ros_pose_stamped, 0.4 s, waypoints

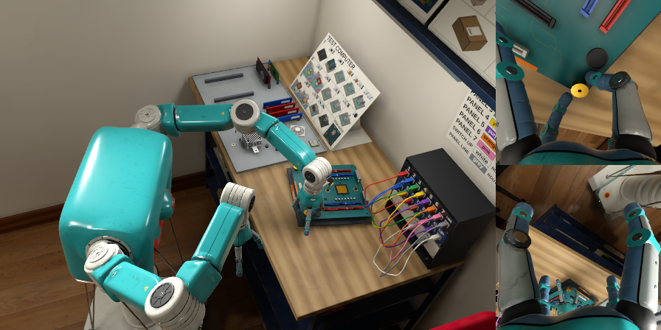R 367 -177 241, 0 -1 -100, -24 97 -1, 126, tips 0 -73 123, 72 0 123, 0 72 123, -72 0 123. L 598 112 50, -1 1 -100, 100 -4 -1, 28, tips 0 21 123, 94 0 111, 0 -21 123, -92 0 112. Base. Camera 381 -867 1326, 0 68 -73, 100 5 5
right_pose: {position: {x: 0.3672, y: -0.1766, z: 0.2414}, orientation: {x: 0.119, y: -0.993, z: 0.003, w: 0.000}}
right_gripper: {position: 0.1261}
right_thumb: {thumb_x: 0.0000, thumb_y: -0.0726, thumb_z: 0.1232}
right_index: {index_x: 0.0724, index_y: 0.0000, index_z: 0.1233}
right_middle: {middle_x: 0.0000, middle_y: 0.0724, middle_z: 0.1233}
right_ring: {ring_x: -0.0724, ring_y: 0.0000, ring_z: 0.1233}
left_pose: {position: {x: 0.5976, y: 0.1124, z: 0.0503}, orientation: {x: -0.722, y: -0.692, z: -0.001, w: 0.006}}
left_gripper: {position: 0.0285}
left_thumb: {thumb_x: 0.0000, thumb_y: 0.0212, thumb_z: 0.1233}
left_index: {index_x: 0.0940, index_y: 0.0000, index_z: 0.1105}
left_middle: {middle_x: 0.0000, middle_y: -0.0207, middle_z: 0.1228}
left_ring: {ring_x: -0.0917, ring_y: 0.0000, ring_z: 0.1125}
base: {forward: 0.0000, left: 0.0000, turn_left: 0.000}

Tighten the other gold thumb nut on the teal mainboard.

right_pose: {position: {x: 0.3672, y: -0.1765, z: 0.2415}, orientation: {x: 0.119, y: -0.993, z: 0.003, w: 0.000}}
right_ring: {ring_x: -0.0723, ring_y: 0.0000, ring_z: 0.1233}
left_pose: {position: {x: 0.5975, y: 0.1128, z: 0.0510}, orientation: {x: -0.326, y: -0.945, z: -0.002, w: 0.005}}
left_thumb: {thumb_x: 0.0000, thumb_y: 0.0206, thumb_z: 0.1228}
left_index: {index_x: 0.0964, index_y: 0.0000, index_z: 0.1082}
left_middle: {middle_x: 0.0000, middle_y: -0.0200, middle_z: 0.1227}
left_ring: {ring_x: -0.0954, ring_y: 0.0000, ring_z: 0.1089}
